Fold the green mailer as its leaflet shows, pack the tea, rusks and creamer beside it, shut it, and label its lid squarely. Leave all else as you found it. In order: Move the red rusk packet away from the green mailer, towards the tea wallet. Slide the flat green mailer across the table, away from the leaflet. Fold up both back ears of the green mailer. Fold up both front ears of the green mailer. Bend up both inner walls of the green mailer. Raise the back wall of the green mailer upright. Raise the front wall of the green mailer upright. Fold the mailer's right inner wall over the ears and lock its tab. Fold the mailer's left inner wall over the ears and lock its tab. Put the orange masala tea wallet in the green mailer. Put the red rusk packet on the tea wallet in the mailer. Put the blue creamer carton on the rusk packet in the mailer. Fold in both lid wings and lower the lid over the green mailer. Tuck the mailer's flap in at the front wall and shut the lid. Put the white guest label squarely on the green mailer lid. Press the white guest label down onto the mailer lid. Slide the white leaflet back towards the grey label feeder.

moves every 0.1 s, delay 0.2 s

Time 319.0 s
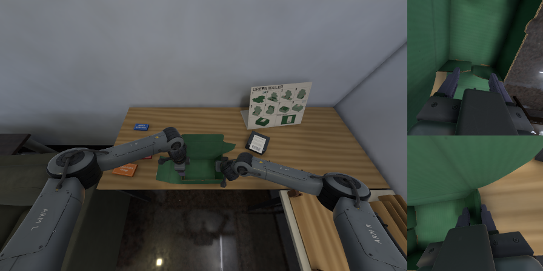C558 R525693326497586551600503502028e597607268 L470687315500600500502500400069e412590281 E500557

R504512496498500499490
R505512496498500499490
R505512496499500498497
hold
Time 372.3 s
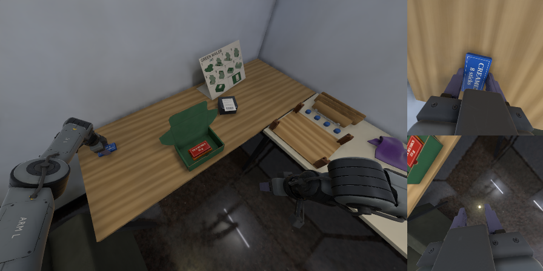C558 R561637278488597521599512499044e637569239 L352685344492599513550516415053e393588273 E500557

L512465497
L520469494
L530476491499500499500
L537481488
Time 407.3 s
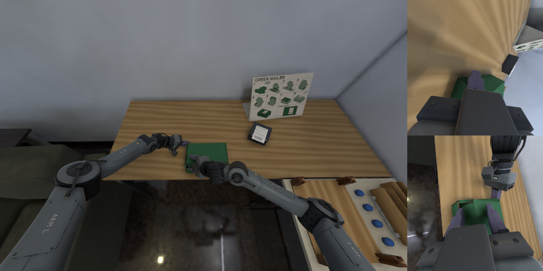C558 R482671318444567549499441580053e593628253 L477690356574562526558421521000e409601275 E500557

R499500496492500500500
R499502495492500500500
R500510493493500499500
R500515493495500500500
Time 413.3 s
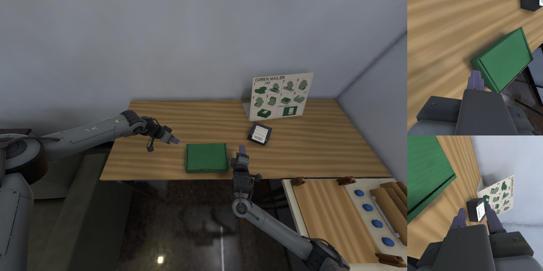C558 R549663332520536591515407534046e591646219 L463665346550586513568470433000e397567277 E500557

R531497506509509494500e495503497 L496491493506511507500
R537496508511511493500e498500503 L496490492508513508500e496487497
R535497509511511493500 L496490492508513508500e494491496
R531501509509509494500 L495490491508513508500e493490495
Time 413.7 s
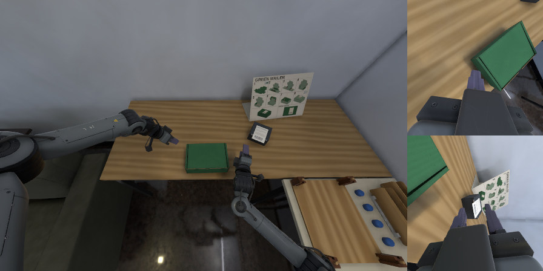C558 R558662334531526591511404524043e587647216 L462662344545588514562480424000e396562276 E500557

R526506509507507495500 L496489492508512508500e495489496
R522510510506506496500 L497494495504507505500
R518515512505505498497 L499498499
R513520513 L500500500500500500500
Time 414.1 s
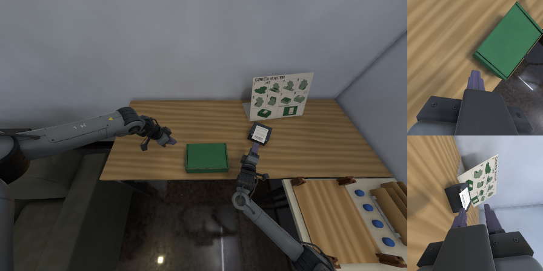C558 R571664338544511589505401510043e585647220 L460658340537591517548496413000e393559275 E500557

R510524513500501499500
R509526514
R507524513500500500500
R503515508
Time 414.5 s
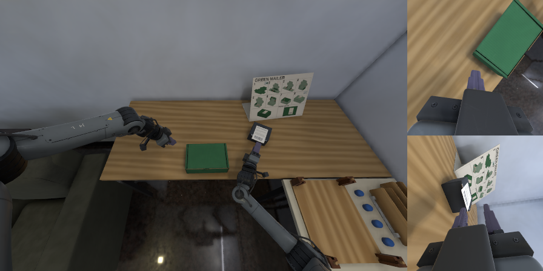C558 R577673344548507588503400506040e581647224 L460658340537591517548497412000e393559275 E500557

R501505502
hold
hold
R505501509500500500489
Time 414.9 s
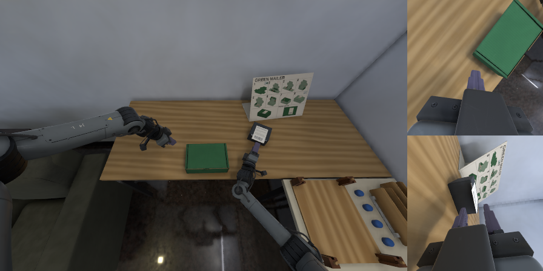C558 R579678347547507588503400506040e579647226 L460658340537591517548497412000e393559275 E500557

R510502518500500500482
R510500519 L500500501
R508500516
R507501513
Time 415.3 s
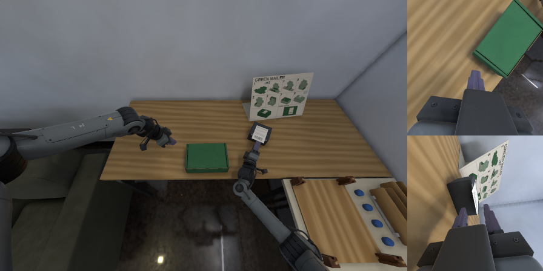C558 R581679352547507588503400506036e578646230 L460658340537591517548497412000e393559275 E500557

R506502512
R504501508
hold
hold
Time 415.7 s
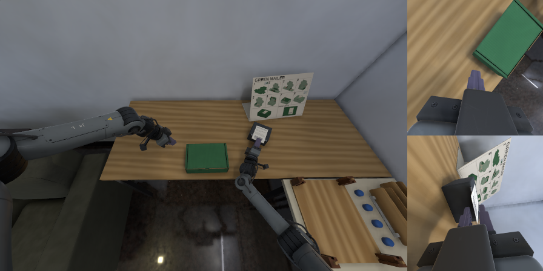C558 R584679358548507588503400506022e577645234 L460658340537591517548497412000e393559275 E500557

R500500499500500500478
hold
hold
hold
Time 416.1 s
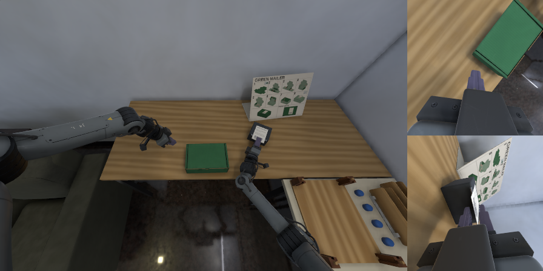C558 R584679358547507588503400506022e577645234 L460658340537591517548497412000e393559275 E500557

hold
hold
hold
hold
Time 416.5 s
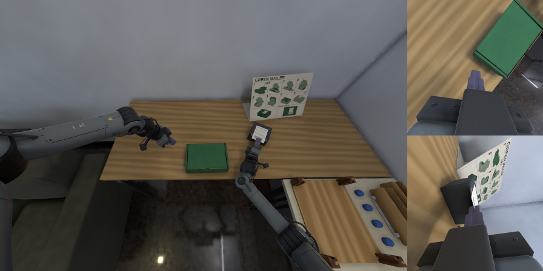C558 R584679358547507588503400506000e577645234 L460658340537591517548497412000e393559275 E500557

R499489498
R496477495
R489475489499498500500
R482479485500496500500
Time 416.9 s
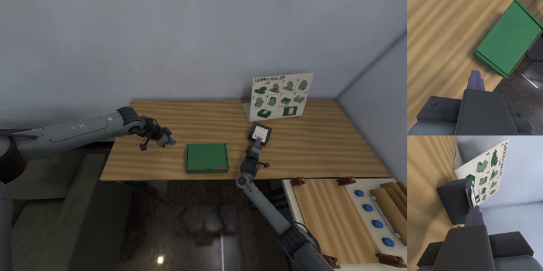C558 R584674357547507588503400506000e580645232 L460658340537591517548497412000e393559275 E500557

R473484479500495500500
R464488475500494500500
R458492472500492500500e504504483
R455494472501491500500e502504484
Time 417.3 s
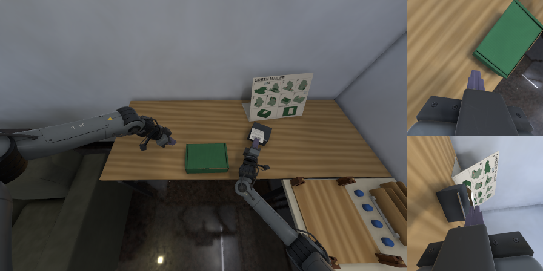C558 R572666348541508591503400507000e584646224 L460658340537591517548497412000e393559275 E500557

R455496474501492500500e497505486
R453498475500492500500
R451499476500491500500
R450499477501491500500
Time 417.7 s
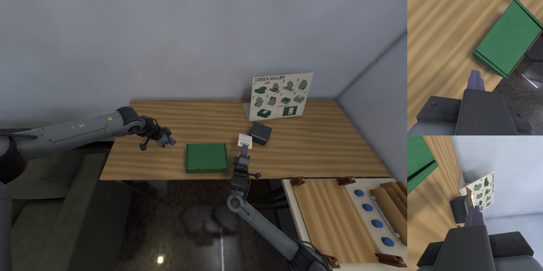C558 R551664336528508596502400507000e583648218 L460658340537591517548497412000e393559275 E500557

R451500477500491500500
R450500478500490500500
R450501478500490500500
R451500478500491500500e486503496
